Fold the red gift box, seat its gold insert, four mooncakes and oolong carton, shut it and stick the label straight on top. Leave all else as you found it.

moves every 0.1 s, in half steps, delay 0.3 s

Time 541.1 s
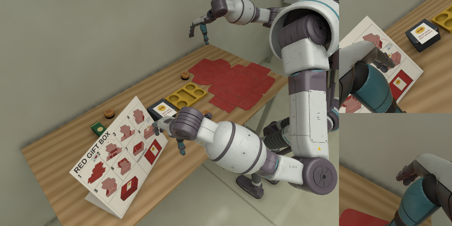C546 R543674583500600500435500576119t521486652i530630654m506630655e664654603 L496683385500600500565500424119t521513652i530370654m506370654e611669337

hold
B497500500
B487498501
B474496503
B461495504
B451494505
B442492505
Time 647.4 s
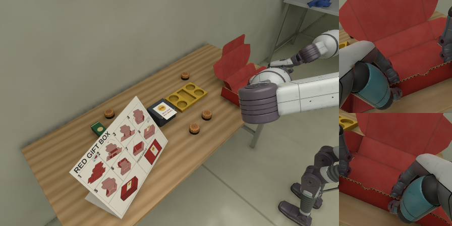C546 R648713516479596483432498574000t524549651i531566652m507566651e782654556 L622714491519597518567500426000t522450651i529432653m506431652e567621374

Lt504472488m501507497
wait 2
L495508503e499496504
L495516503
L495522503
L495526503
L495526503
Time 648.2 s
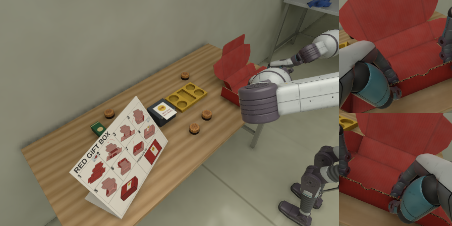C546 R648713516479596483432498574000t524549651i531566652m507567651e782654556 L622714491519597518567501426000t521449651i528432653m506431652e567621374

hold
L495526503
hold
Rt502525490i499486494
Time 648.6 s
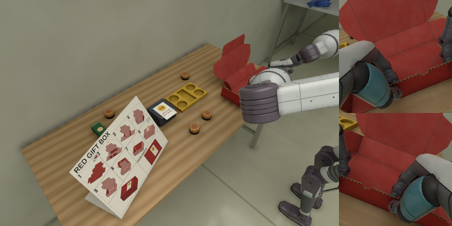C546 R648713516479596483432498574000t524550651i531566652m507567652e782654556 L622715492519596518567501426000t521449651i528433653m506432652e567621374

R498526499t501521492i499488495m499497499
R498524499t500514495i499492497m500498499
R498522499t500505499i499497499m500499500
R498520499t500499500i500499500m501499500
R498516499i500499500m500499500
R498506499499500498500i500498499 L496526501
R498502499t500500499i500498499m500499499
R498500499t500498500i500499499m500500499
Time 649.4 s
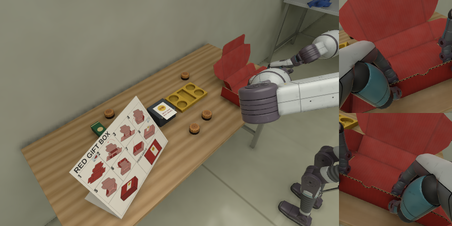C546 R648714516480596483432499574000t524549651i530569653m507569653e782655556 L622715492519596518567501426000t521449651i528433653m506432652e567621374

R500498500t500494500i500503499m500505499
R500496500500502500500t499495501i500503500m500504500
Rt499493501i500507500m500508500
R498498501t499494502i499508501m500505502
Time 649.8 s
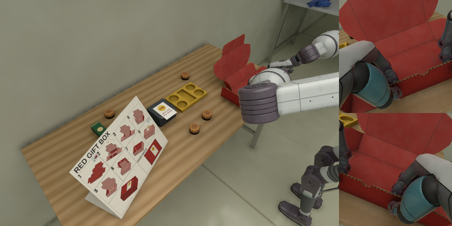C546 R648714516481597483432500574002t524548651i531570653m507570653e781655556 L622715492519596518567501426000t522449651i528433653m506432652e567621374

R498492501t499491502i499510501m499507502
R498482501t499495501i499504501m499503501
R498464501t499494501i500505501m500506501e497480512
R501450504498500499500t499498500i500501500m500502500e500472515
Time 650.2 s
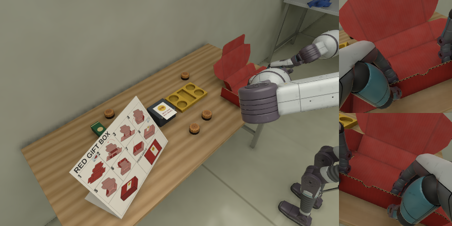C546 R648713515480597483433499574017t523540652i531577653m507578653e782654556 L622715492519596518567501426000t522449651i528433653m506432652e567621374

R508444517496500501500t500495500i500504500m500504500e517464515
R518448532495500505500t500499500i500501500m500501500e542460512
R528462554491500510500t500496500i500504500m500504500e573450506
R540480572488500513500t500498500i500501500m500502500e599442497
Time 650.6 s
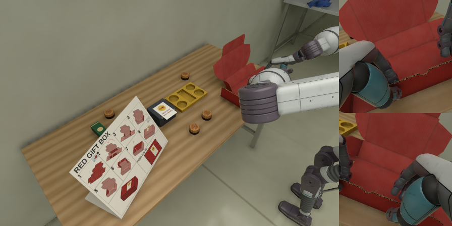C546 R648705515480597483433499574030t521533653i530584654m506584654e781651557 L622714492519596518567501426000t522449651i528433653m506432652e567621374

R549492584485500515500t500495500i500504500m500505500e611436490
R552498589484500514500t500498500i500501500m500501500e609434483
R547504592483500516500t500496500i500504500m500504500e597438480
R538506592482500520500t500499500i500501500m500501500
